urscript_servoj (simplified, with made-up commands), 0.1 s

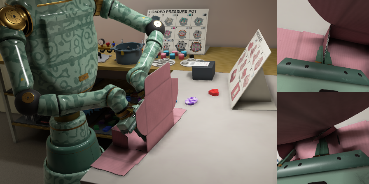R joints 40 26 -62 90 51 -69 78, 499 -75 815, 41 29 -87, 3 -95 -30, 0. L joints 69 24 -113 96 46 -77 125, 467 108 798, 53 3 -85, 5 -100 0, 2. Torso joints 383. Base. Camera 1154 -1006 1480, -54 75 -38, 83 55 -8
right: servoj([0.6902, 0.4460, -1.0852, 1.5759, 0.8834, -1.2096, 1.3559])
right: rq_move(255)
left: servoj([1.2036, 0.4250, -1.9706, 1.6806, 0.7943, -1.3439, 2.1845])
left: rq_move(250)
set_torso([0.383])
set_base([0.000, 0.000, 0.0000])

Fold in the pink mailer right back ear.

right: servoj([0.6552, 0.5611, -1.0496, 1.7658, 0.9714, -1.2512, 1.3981])
left: servoj([1.1866, 0.4113, -1.9804, 1.6315, 0.7713, -1.2867, 2.1582])
left: rq_move(255)
set_torso([0.382])
set_base([0.000, 0.000, -0.0006])
